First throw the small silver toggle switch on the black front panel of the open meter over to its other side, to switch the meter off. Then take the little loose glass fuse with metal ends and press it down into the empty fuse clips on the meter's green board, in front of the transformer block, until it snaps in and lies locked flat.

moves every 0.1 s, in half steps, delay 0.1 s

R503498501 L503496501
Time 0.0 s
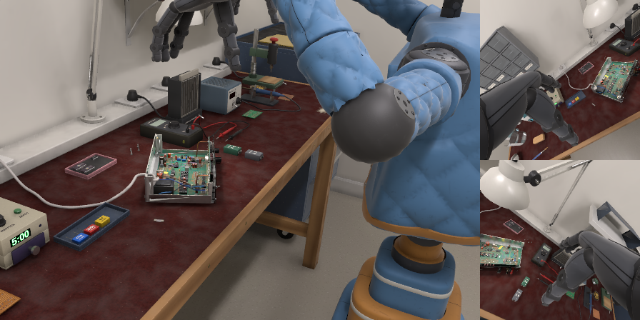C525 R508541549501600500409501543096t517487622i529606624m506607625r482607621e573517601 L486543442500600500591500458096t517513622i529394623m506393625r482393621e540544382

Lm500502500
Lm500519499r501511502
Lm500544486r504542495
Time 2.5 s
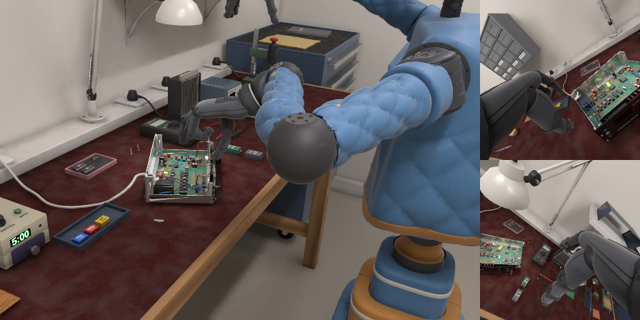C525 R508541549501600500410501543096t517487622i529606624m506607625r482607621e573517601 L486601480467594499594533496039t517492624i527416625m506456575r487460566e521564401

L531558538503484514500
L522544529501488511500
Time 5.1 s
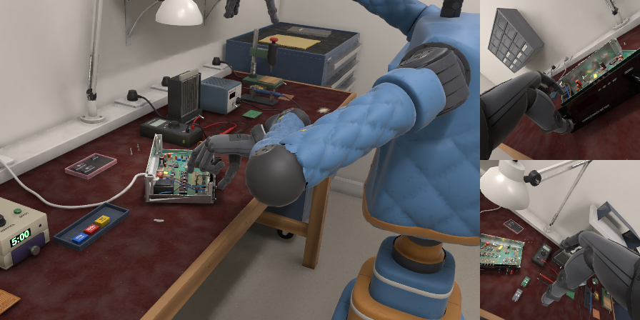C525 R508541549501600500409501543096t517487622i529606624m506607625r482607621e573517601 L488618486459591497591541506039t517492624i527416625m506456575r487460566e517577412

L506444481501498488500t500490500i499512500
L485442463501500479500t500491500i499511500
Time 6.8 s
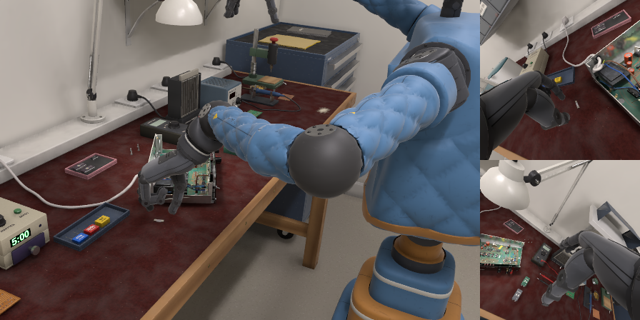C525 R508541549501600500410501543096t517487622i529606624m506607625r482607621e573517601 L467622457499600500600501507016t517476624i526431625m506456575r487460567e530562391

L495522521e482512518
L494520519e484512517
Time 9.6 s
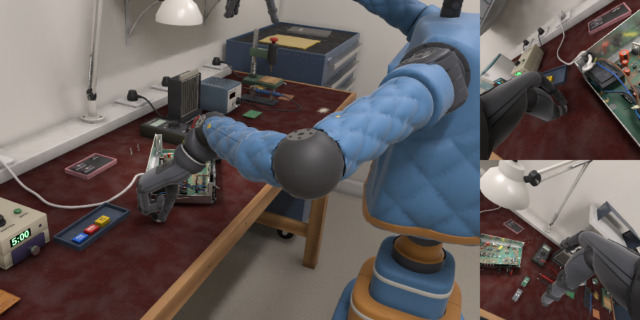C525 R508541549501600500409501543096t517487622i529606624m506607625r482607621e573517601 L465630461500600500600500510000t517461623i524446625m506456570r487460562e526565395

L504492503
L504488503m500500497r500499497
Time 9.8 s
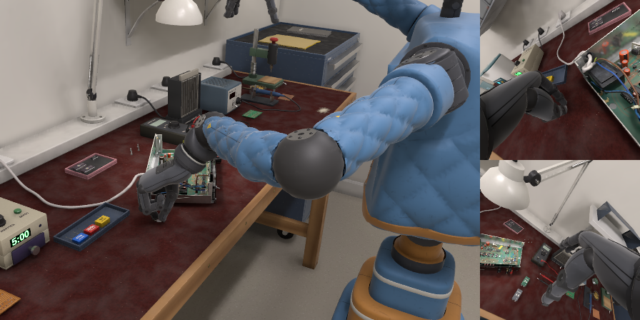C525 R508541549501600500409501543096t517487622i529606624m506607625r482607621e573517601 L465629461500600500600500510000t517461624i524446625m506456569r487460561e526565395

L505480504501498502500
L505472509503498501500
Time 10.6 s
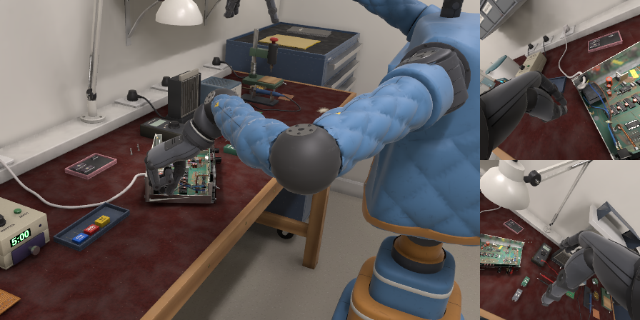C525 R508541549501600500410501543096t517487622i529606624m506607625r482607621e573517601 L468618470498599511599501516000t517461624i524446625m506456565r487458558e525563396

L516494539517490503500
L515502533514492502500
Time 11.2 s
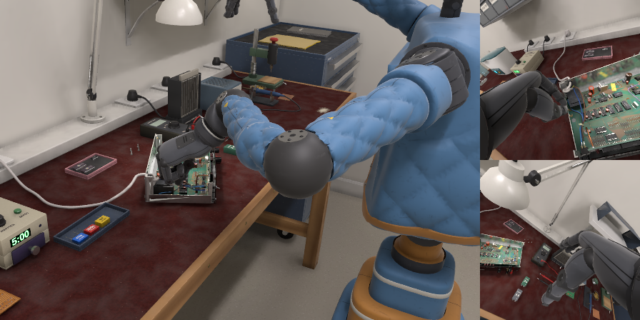C525 R508541549501600500410501543096t517487622i529606624m506607625r482607621e573517601 L471619480493597525597500524000t517461624i524446625m506456565r487458558e523567398

hold
hold
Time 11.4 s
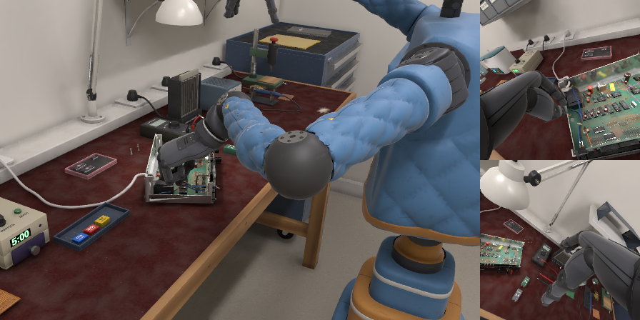C525 R508541549501600500410501543096t517487622i529606624m506607625r482607621e573517601 L471619480494596526597500524000t517461624i524446625m506456565r487458558e523567398

L500506500
L499512498
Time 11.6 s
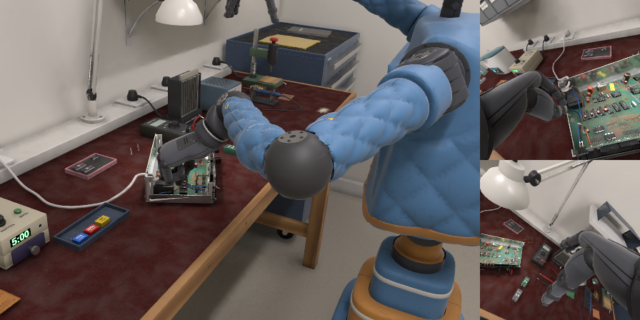C525 R508541549501600500409501543096t517487622i529606624m506607625r482607621e573517601 L471619480494596526597500524000t517461624i524446625m506456565r487458558e523567398

L502514499
L503514501
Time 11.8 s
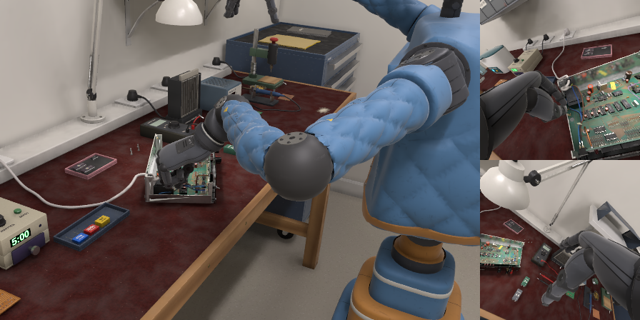C525 R508541549501600500409501543096t517487622i529606624m506607625r482607621e573517601 L471622480494596526597500524000t517461624i524446625m506456565r487458558e524568398

L503512501
L502508499
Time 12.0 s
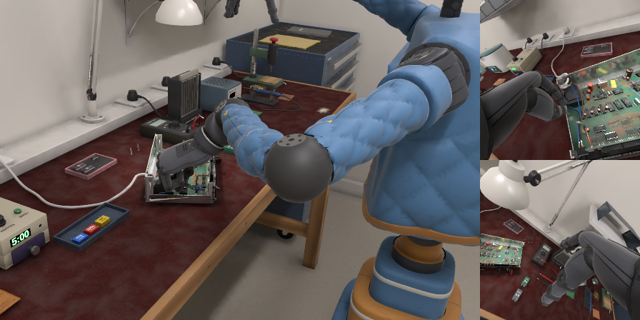C525 R508541549501600500409501543096t517487622i529606624m506607625r482607621e573517601 L471623480494596526597500524000t517461624i524446625m506456565r487458558e524569399

Lt501495498i500505498
L503498501t501496499i500504499m500500501r500500501
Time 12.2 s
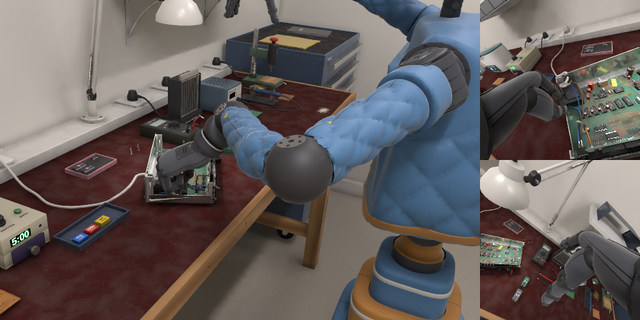C525 R508541549501600500409501543096t517487622i529606624m506607625r482607621e573517601 L471624479494596526597500524000t517461623i524446625m506456565r487458558e524569399

Lm500500502r500501502
Lm500500503
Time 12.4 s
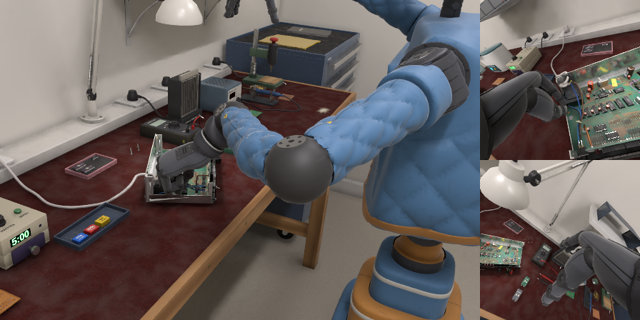C525 R508541549501600500409501543096t517487622i529606624m506607625r482607621e573517601 L471624479494596526597500524000t517461623i524446625m506456566r487458559e524569399

Lr500500502
hold
hold
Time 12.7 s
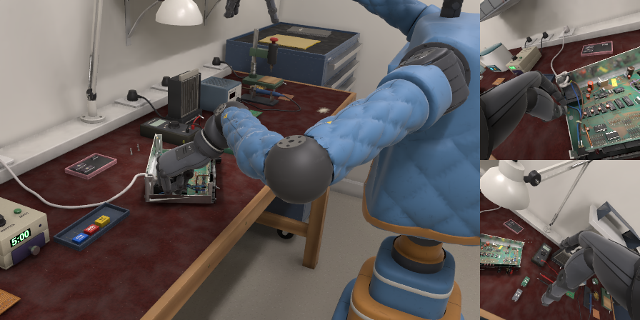C525 R508541549501600500410501543096t517487622i529606624m506607625r482607621e573517601 L471624479494596526597500524000t517461624i524446625m506456568r487458561e524569399

L505498502
hold
hold
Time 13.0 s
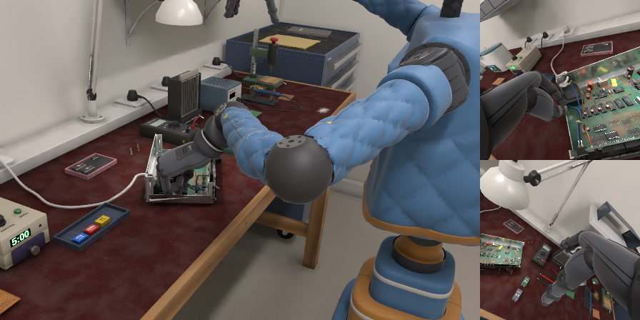C525 R508541549501600500410501543096t517487622i529606624m506607625r482607621e573517601 L471624480494596526597500524000t517461624i524446625m506456568r487458561e524569399

hold
L501496502
L502498504497500499500
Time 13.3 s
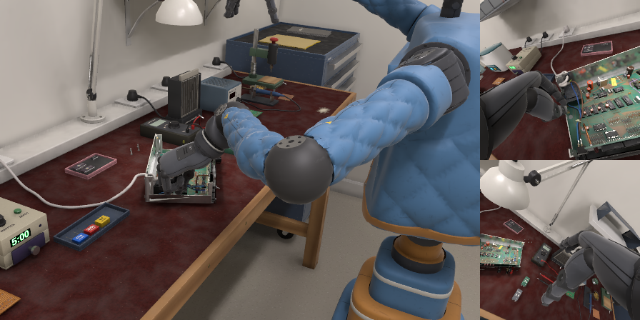C525 R508541549501600500409501543096t517487622i529606624m506607625r482607621e573517601 L471624480494596526597500524000t517461624i524446625m506456568r487458561e524569399

L502498504
L502500504500500500500
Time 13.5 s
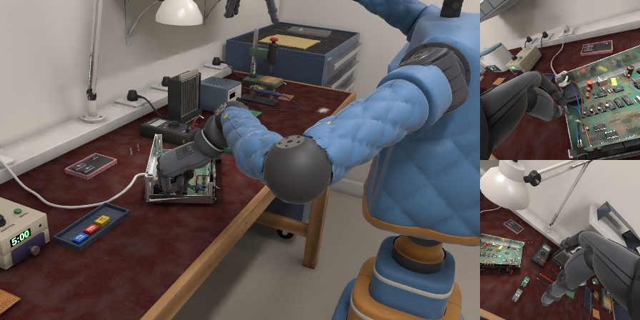C525 R508541549501600500409501543096t517487622i529606624m506607625r482607621e573517601 L471624480494597524597500524000t517461624i524446625m506456568r487458561e523569399

hold
hold
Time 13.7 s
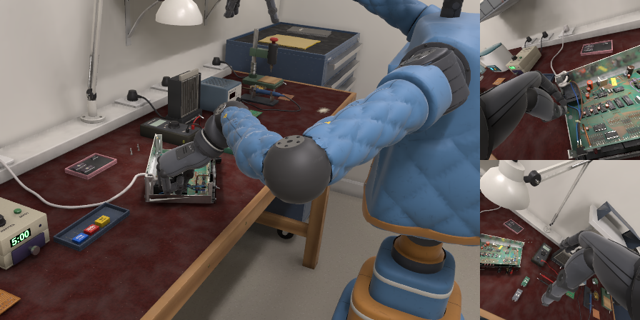C525 R508541549501600500409501543096t517487622i529606624m506607625r482607621e573517601 L471624480494597525597500524000t517461624i524446625m506456568r487458561e523569399

L503500501t501497499i500503499m500500501r500501501
Lt500502499i500499499m500500503r500501503
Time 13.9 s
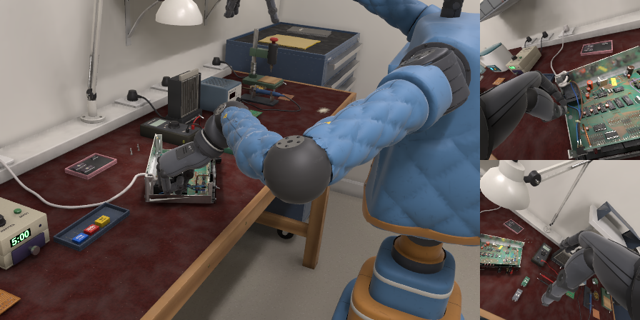C525 R508541549501600500409501543096t517487622i529606624m506607625r482607621e573517601 L471625480494597525597500524000t517461624i524446625m506456568r487459561e523569399

Lt500506500i500494500m500500505r500501505
Lt500507500i501493500m500500505r500501505
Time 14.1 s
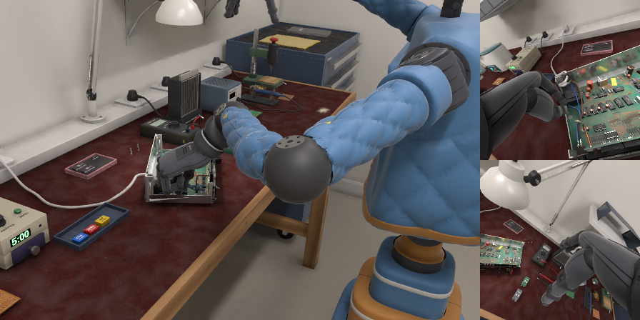C525 R508541549501600500410501543096t517487622i529606624m506607625r482607621e573517601 L471625480494597525597500524000t517462623i524445624m506456571r487459564e523569399

Lt500508501i501493501m500500504
L504498500t500508501i501495500r500500501
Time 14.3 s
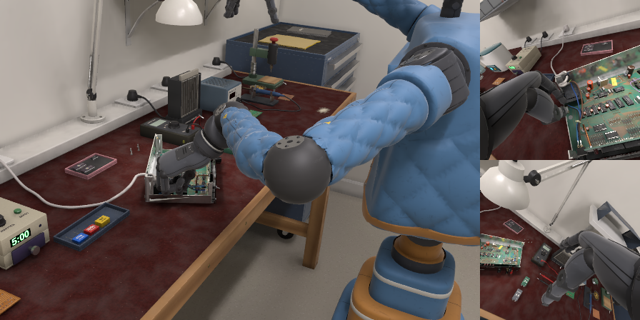C525 R508541549501600500410501543096t517487622i529606624m506607625r482607621e573517601 L471625480494597525597500524001t517465623i525439625m506456574r487460567e523569399

Lt500507501i500497500
Lt500506501i500499500
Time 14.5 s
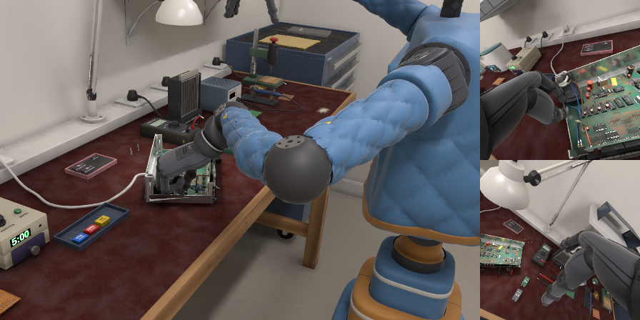C525 R508541549501600500410501543096t517487622i529606624m506607625r482607621e573517601 L471625480494597525597500524005t517468623i525437625m506456575r487460567e523569399

Lt499509501i500498500
L506488499t500515500i501493500
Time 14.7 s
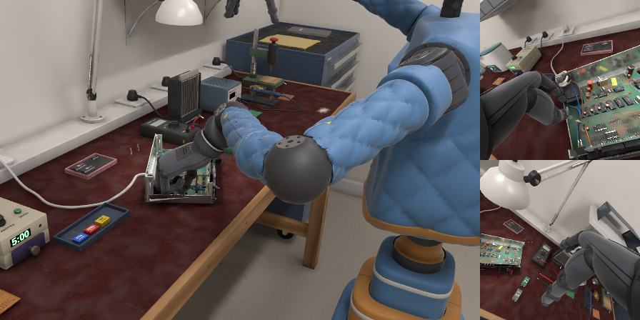C525 R508541549501600500410501543096t517487622i529606624m506607625r482607621e573517601 L471625480494597525597500524006t517469623i525437625m506456575r487460567e523569399

L508476498t499522499i501487500
L507460501500494500500t500518499i501484500e493484504
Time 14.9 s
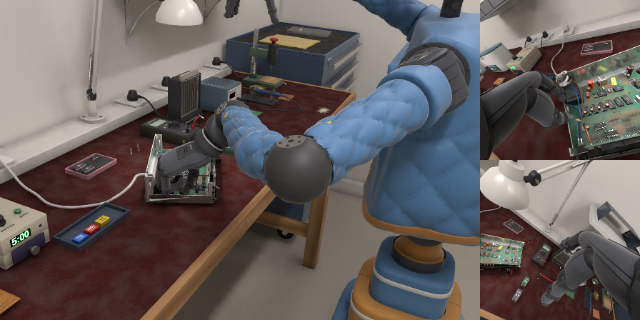C525 R508541549501600500410501543096t517487622i529606624m506607625r482607621e573517601 L472622479494597525597500524023t517482623i526430625m506456575r487460567e524568398

L508450507498486496500t500514500i502483500
L509454522495470491500t500512501i501483500
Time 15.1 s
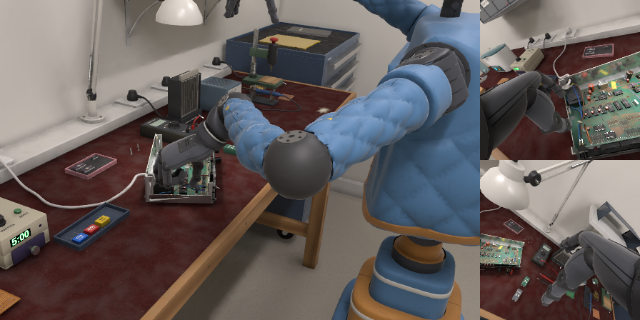C525 R508541549501600501409501543096t517487622i529606624m506607625r482607621e573517601 L473617480494597524596498529038t517492623i527419625m506456575r487460567e522566400

L509464536495454485500t500509501i501487500
L510476537493446481500
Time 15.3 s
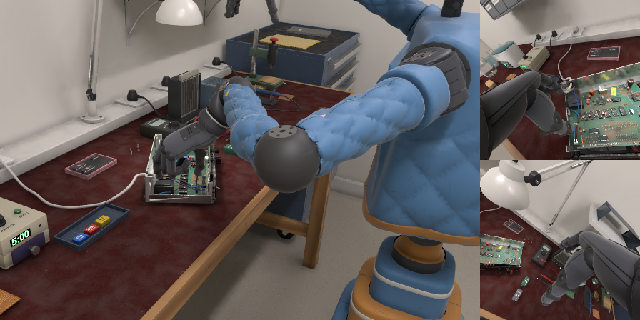C525 R508541549501600501410501543096t517487622i529606624m506607625r482607621e573517601 L473614482495597522591495541048t517498624i527411625m506456575r487460567e520567403

L512486532492444479500e452510594
L513494529493444481500e458492589
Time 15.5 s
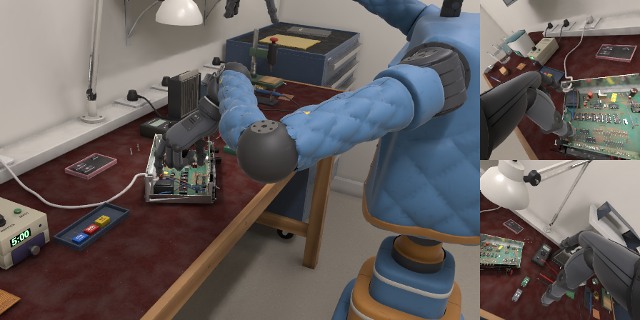C525 R508541549501600500409501543096t517487622i529606624m506607625r482607621e573517601 L475612487499598518577489563054t517501624i528406625m506456575r487460567e512569418

L512498528491444482500e463474582
L512502523491444482500e468460574
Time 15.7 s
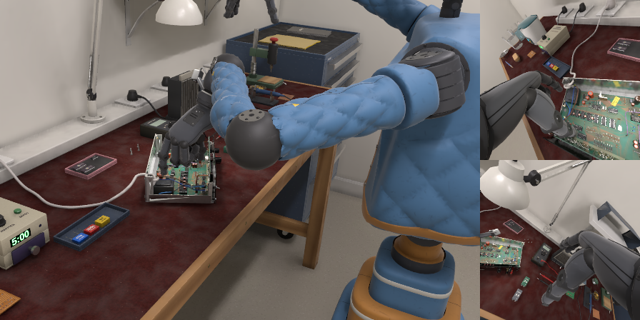C525 R508541549501600500410501543096t517487622i529606624m506607625r482607621e573517601 L476613489502599515560486579054t517501624i528406625m506456575r487460567e508567426

L513506520493446481500e475456566
L511512517494450483500e483470558
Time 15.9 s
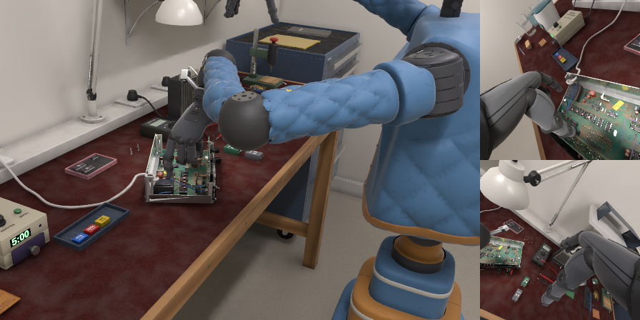C525 R508541549501600500410501543096t517487622i529606624m506607625r482607621e573517601 L477614492506599513541485590054t517501624i528406625m506456575r487460567e505562434

L507520514495458485500e489484548
L505528509497472490500e493494535
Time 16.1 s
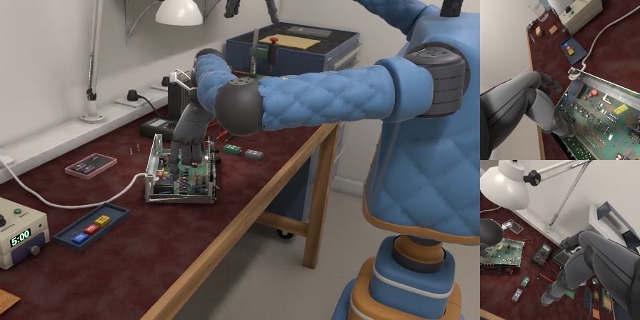C525 R508541549501600500410501543096t517487622i529606624m506607625r482607621e573517601 L478616493510599512524485596054t517501624i528406625m506456575r487460567e504560439

L504528503498486496500e497496520
L504516500e498498510
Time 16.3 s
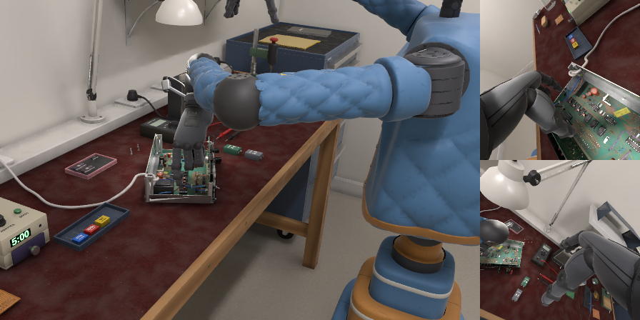C525 R508541549501600500410501543096t517487622i529606624m506607625r482607621e573517601 L478620494511599512518486597054t517501624i528406625m506456575r487460567e504559441

hold
L503498501500500500500
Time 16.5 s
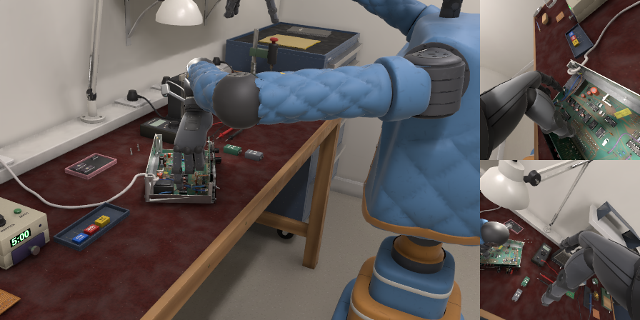C525 R508541549501600500410501543096t517487622i529606624m506607625r482607621e573517601 L478620494511599512518486597054t517501624i528406625m506456575r487460567e503559441

hold
hold
L502506499
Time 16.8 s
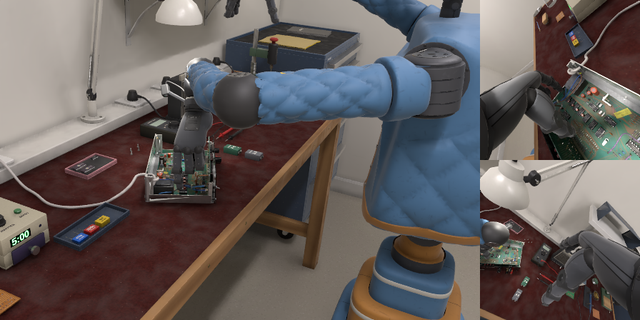C525 R508541549501600500410501543096t517487622i529606624m506607625r482607621e573517601 L478620494511599512518486597054t517501624i528406625m506456575r487460567e503559441

L502514499e500498504
L502514499e499492507
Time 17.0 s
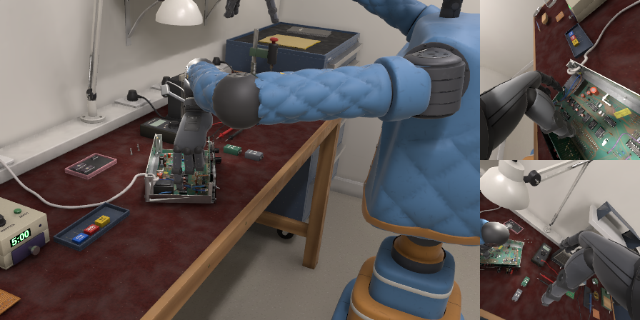C525 R508541549501600500410501543096t517487622i529606624m506607625r482607621e573517601 L478622494511599512518486597054t517501624i528406625m506456575r487460567e503559441

L501508502503500501500e498492505
L503508501e498494505
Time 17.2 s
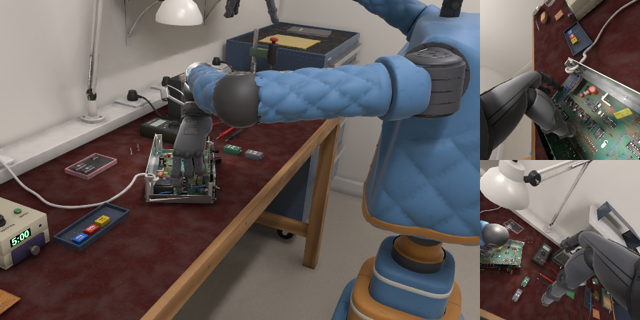C525 R508541549501600500409501543096t517487622i529606624m506607625r482607621e573517601 L478624494511599512518486597054t517501624i528406625m506456575r487460567e503558441

L502504499500500500500e498494505
L503504501
